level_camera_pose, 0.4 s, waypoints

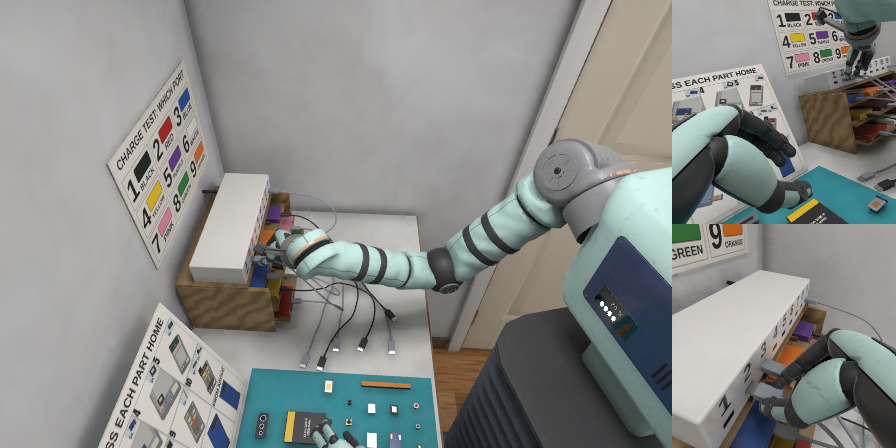R -151 680 574, -63 78 3, 7 2 100, 4, tips 13 27 105, 13 51 106, 6 37 57. L 5 732 244, -17 69 70, 84 47 -26, 26, tips 13 -20 104, 18 -58 105, 4 -58 105. Base. Camera 875, 0 71 70, 100 0 0
R462670394437578503507502600004t500500500i500500500m500500500 L501683311483569570584547474026t500500500i500500500m500500500 B500500500

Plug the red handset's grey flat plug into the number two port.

R461670394437577503507502600000t501505499i501494498 L501683311484569570584547474026m500501500 B500501500
